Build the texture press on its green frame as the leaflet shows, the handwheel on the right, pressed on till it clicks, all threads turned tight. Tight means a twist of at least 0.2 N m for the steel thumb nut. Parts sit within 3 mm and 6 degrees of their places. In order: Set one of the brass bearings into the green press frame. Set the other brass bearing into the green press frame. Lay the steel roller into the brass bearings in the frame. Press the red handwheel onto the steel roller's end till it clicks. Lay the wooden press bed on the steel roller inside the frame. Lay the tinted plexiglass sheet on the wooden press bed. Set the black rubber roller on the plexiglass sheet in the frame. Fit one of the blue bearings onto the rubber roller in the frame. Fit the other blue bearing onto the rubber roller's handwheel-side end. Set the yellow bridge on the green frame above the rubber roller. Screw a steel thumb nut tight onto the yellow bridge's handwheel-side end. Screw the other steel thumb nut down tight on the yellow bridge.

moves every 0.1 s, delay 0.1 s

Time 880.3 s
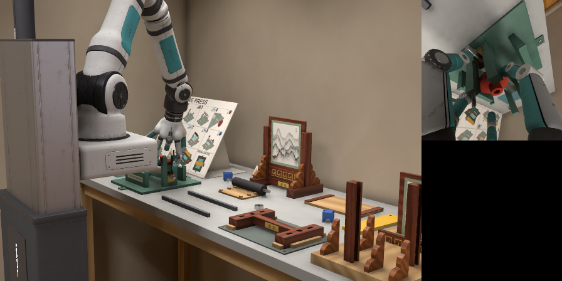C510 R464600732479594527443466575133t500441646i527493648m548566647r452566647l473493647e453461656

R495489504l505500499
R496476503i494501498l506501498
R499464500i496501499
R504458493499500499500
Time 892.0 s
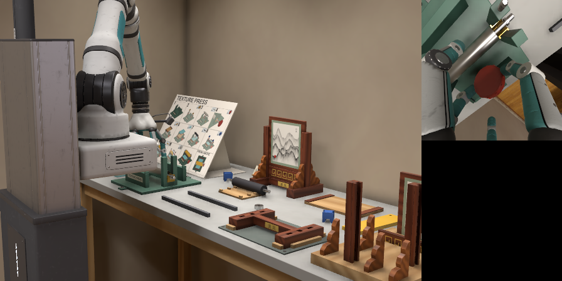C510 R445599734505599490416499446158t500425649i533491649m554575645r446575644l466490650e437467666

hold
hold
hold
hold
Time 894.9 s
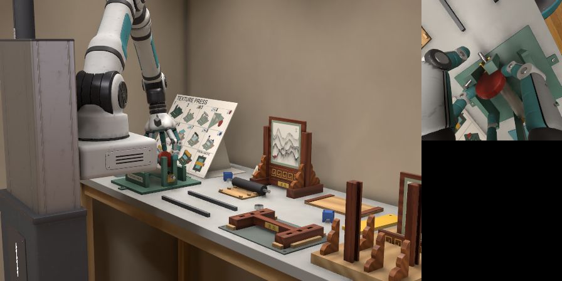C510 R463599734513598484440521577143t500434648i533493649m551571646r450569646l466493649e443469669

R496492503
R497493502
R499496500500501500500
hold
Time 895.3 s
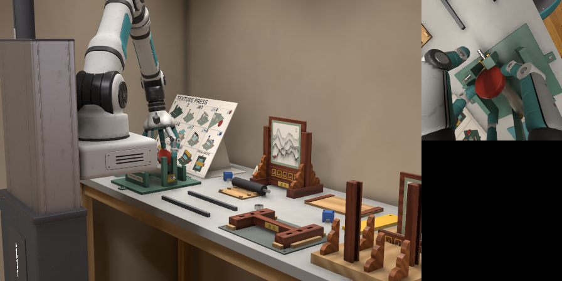C510 R462597735513598484440521577143t500434648i533492649m551571646r450569646l466491649e442469669

hold
R500500498496500496500
R500502498491500493500
R500504499489500491500
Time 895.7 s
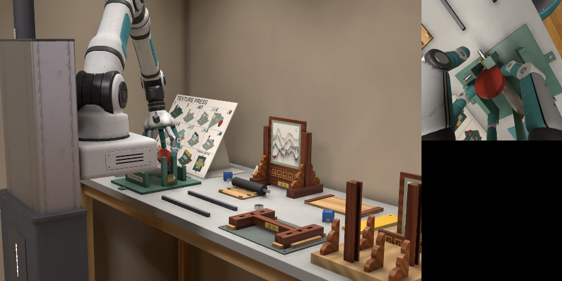C510 R462597735515597481441524577143t500434648i533492649m551571646r450569646l466491649e442470670

R501505498489500491500
R502504497491500493500
R502503496494500495500
R502502495
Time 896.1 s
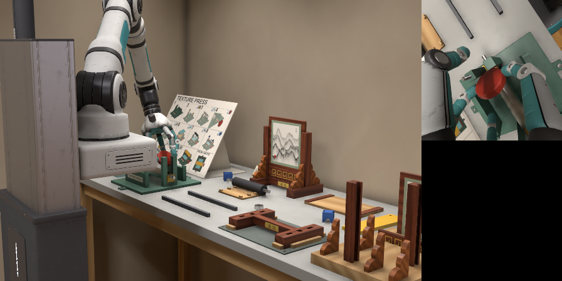C510 R462599734526591467445542572143t500434648i533493649m551571646r450569646l467493649e440477677

R502501496499500499500
hold
hold
R499498499501500501500
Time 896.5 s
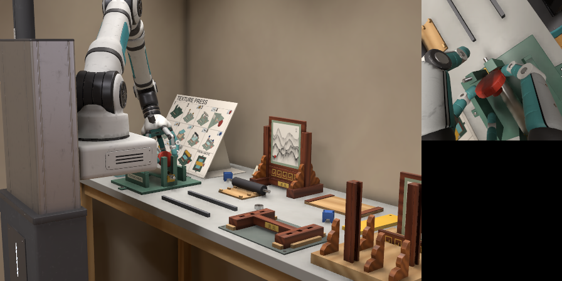C510 R463600734528589464446545571143t500434648i533494649m551571646r450569646l467493649e439478678

R498496500503500503500
R498493501507500505500
R498490501510500508500
R498486501512500509500
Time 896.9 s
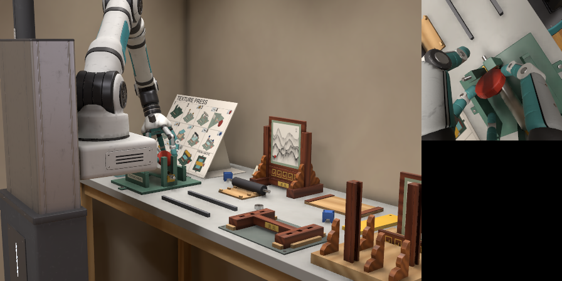C510 R462598735523593470444538574143t500434648i533493649m551571646r450569646l467492649e441474674

R498485501512500509500
R499489500508500506500
hold
hold
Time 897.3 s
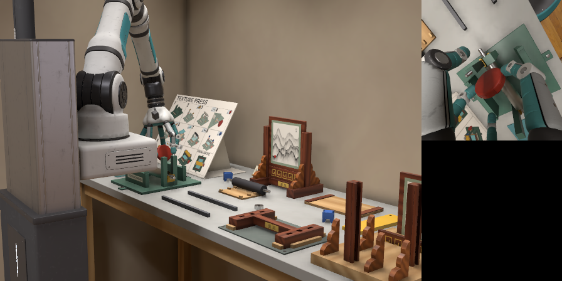C510 R461594735513598483441522578143t500434648i533492649m551571646r450569646l466491649e442468668

hold
hold
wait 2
R499499498
hold
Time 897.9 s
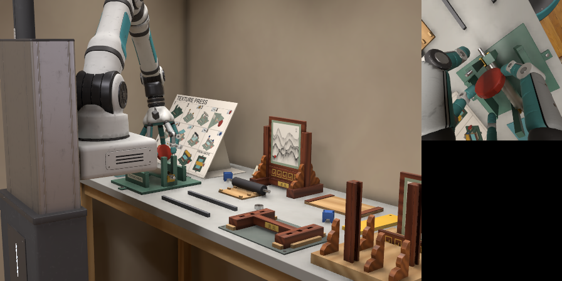C510 R461594736513598483441521578143t500434648i533492649m551571646r450569646l466491649e442468668

hold
hold
R501485497505500504500
R503471494510500508500
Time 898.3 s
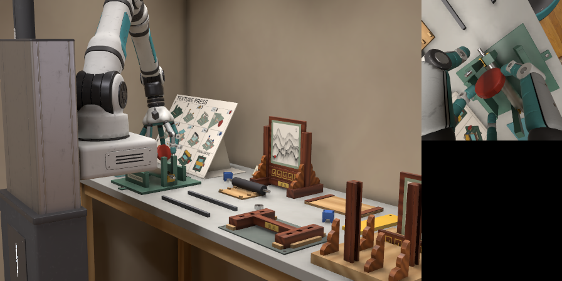C510 R461594735512598484441520578143t500434648i533492649m551571646r450569646l466491649e442468668

R510464485513500510500
R517467476514500511500
R525480467513500510500
R528496463510500508500
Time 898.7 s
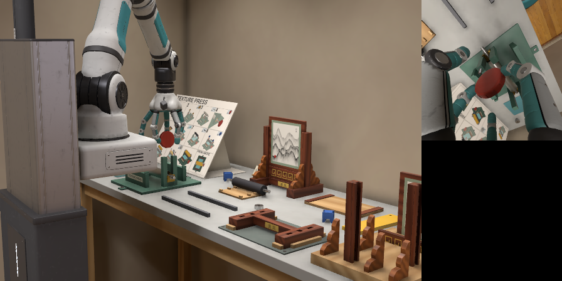C510 R466580729498600504439496579143t500434648i533492649m551571646r450569646l466491649e445457651

R525515467506500505500
R519530476503500503500
R510542486
R503546494499500499500
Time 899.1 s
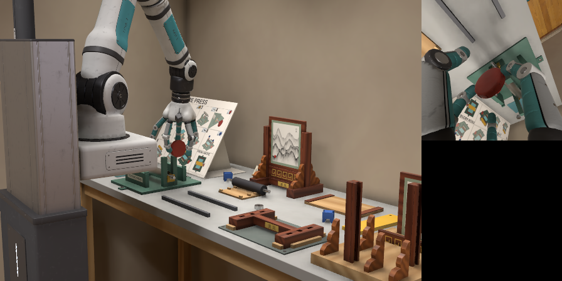C510 R476591717490599512440485579143t500434648i533492649m551571646r450569646l466491649e451456646

R499545498498500498500
R499540499498500498500
R500530499
R500521499
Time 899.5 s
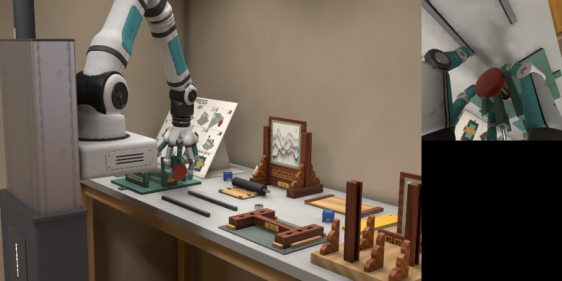C510 R476608716492599509440488579143t500434648i533492649m551571646r450569646l466491649e455462655

R500510498
hold
hold
hold
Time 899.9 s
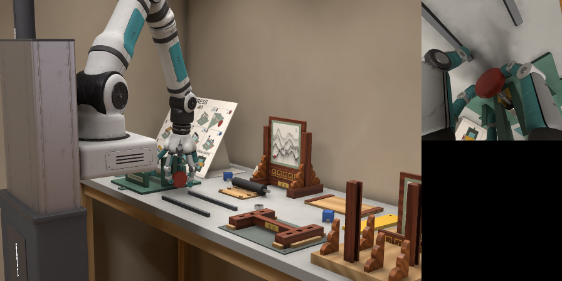C510 R476612716493599509440488579143t500434648i533492649m551571646r450569646l466491649e457465659

hold
hold
R500499500
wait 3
Rt500526499m497496501r502497501
Rt500523501
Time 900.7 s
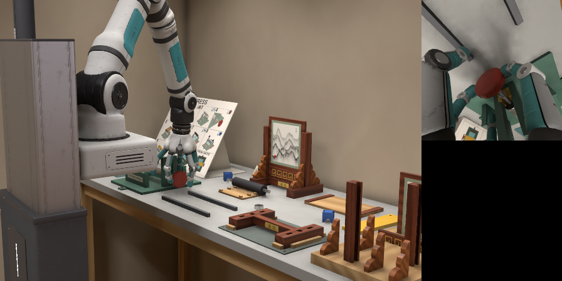C510 R476612717493599509440488579143t500435648i533492649m551571646r450569646l466491649e457465659

Rt500521500m497496500r501498500
Rt500518499
Rt500517498
hold
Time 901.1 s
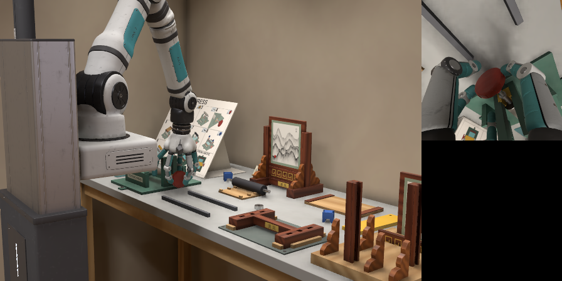C510 R476612717493599509440488579118t500462648i533492649m548566647r452566647l466491649e457465659

hold
hold
hold
R499499501499499503500
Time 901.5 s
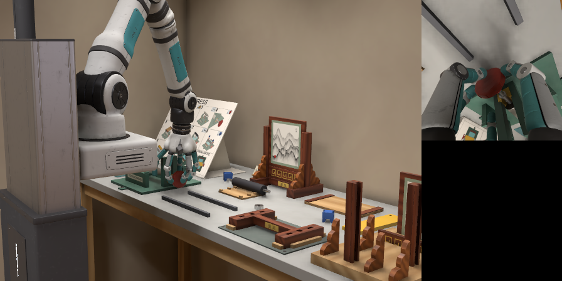C510 R476612717493599509440488579111t500474647i533492649m548566646r452566647l466491649e457465659

R499500502497499506500
R499500502
R499499500
hold
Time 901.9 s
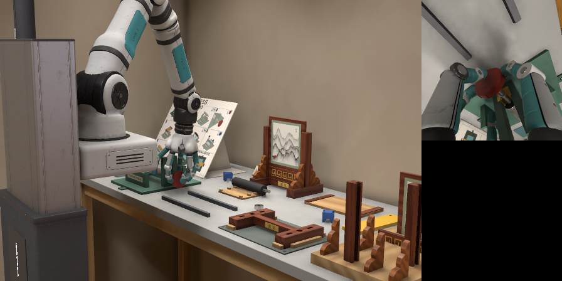C510 R475612718487599506440487579111t500474647i533492649m548566646r452566647l466491649e458466661

hold
hold
R500499498499500501500
R500499499
R499499500500500500500
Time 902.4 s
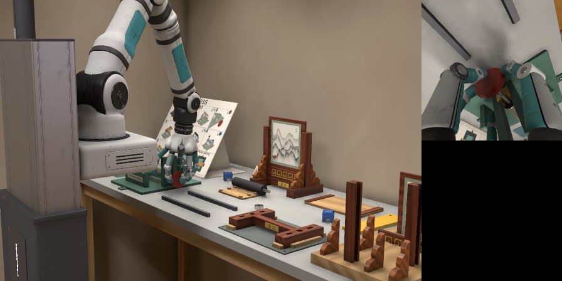C510 R475612717487599506440487579111t500474647i533492649m548566646r452566647l466491649e458466661

R498499501
R498499501
R498499501
R498499501
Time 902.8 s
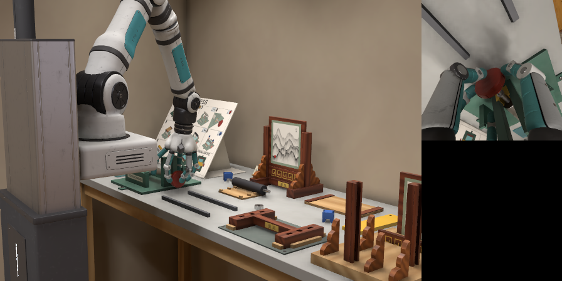C510 R475612718487599506440487579111t500474647i533492649m548566646r452566647l466491649e458467661

R498499501
R497499502
hold
R498499501
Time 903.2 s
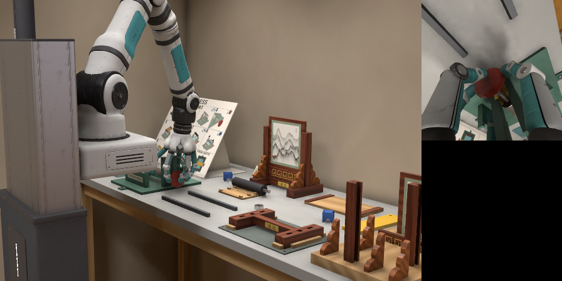C510 R474612719487599506440487579111t500474647i533492649m548566646r452566647l466490649e458467662

hold
hold
hold
R498498502
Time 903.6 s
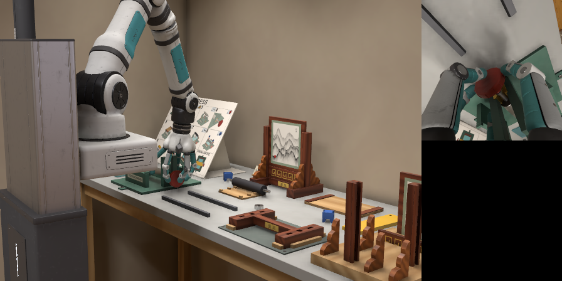C510 R473612720487599506440487579111t500474647i533492649m548566646r452566647l466491649e457467662

R495498505
R494499506
R494499505
R496499503
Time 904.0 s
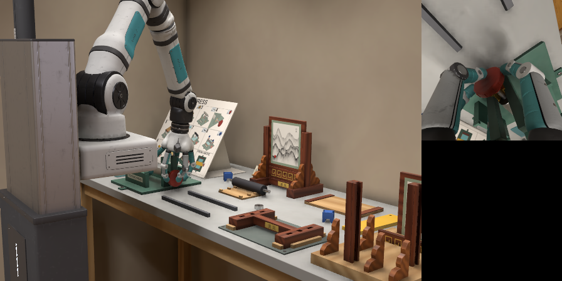C510 R472612722487599505440488579111t500474647i533490649m548566646r452566647l466489650e457467663

hold
hold
Rt500510500
Rt500510501
Rt500510501
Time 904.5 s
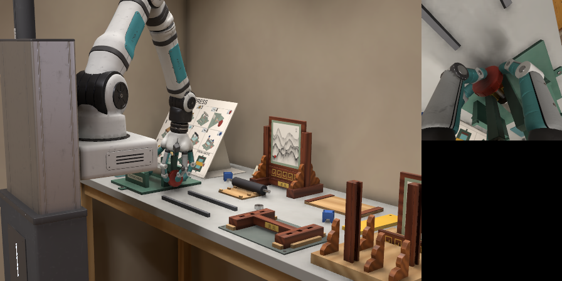C510 R471612722487599505440488579110t500475647i532488649m548566646r452566647l466487650e456468663

Rt500511500
Rt500511499
Rt500512498i489503496l512503496
Rt500515496
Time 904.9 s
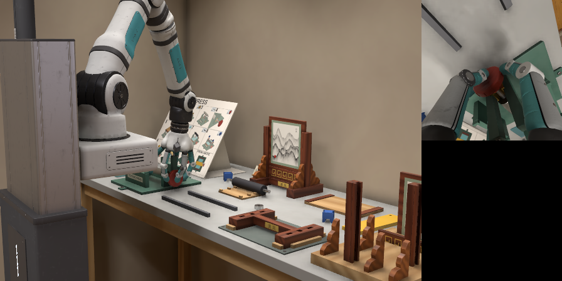C510 R472612722487599505440488579108t500478652i532490649m548566646r452566647l466488650e456468663

hold
hold
hold
R495501506
R493501508
